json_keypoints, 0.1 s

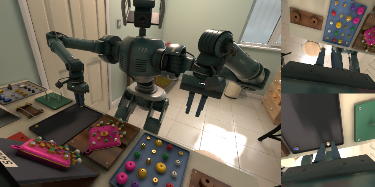R 349 -175 37, 0 0 -100, 5 -100 0, 20. L 333 385 210, -1 -1 -100, 7 -100 1, 20. Base. Camera 740 411 451, -78 -43 -46, -51 86 7
{"right": {"points": [349.4, -175.6, 157.2, 348.3, -155.4, 37.3, 350.3, -195.1, 37.2]}, "left": {"points": [333.9, 385.9, 330.4, 334.6, 364.7, 210.6, 331.9, 404.6, 210.1]}, "base": [0.0, 0.0, 0.000]}

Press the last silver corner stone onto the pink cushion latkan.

{"right": {"points": [348.4, -175.1, 149.7, 347.3, -154.8, 29.7, 349.2, -194.5, 29.6]}, "left": {"points": [333.9, 385.9, 330.3, 334.6, 364.7, 210.5, 331.9, 404.6, 210.1]}, "base": [0.1, 0.1, 0.000]}
